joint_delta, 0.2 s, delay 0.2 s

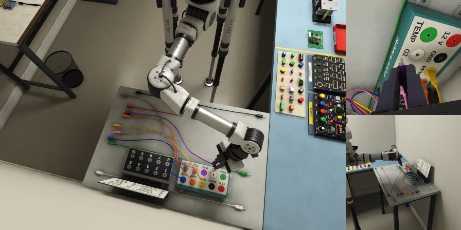R joints 28 91 -96 92 -110 99 -47, 808 86 87, 20 -38 -90, 93 36 6, 11. Torso joints 662. Base. Camera 967 -36 952, -39 -7 -92, -6 100 -5

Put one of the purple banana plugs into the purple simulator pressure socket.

R479524427475440510456489
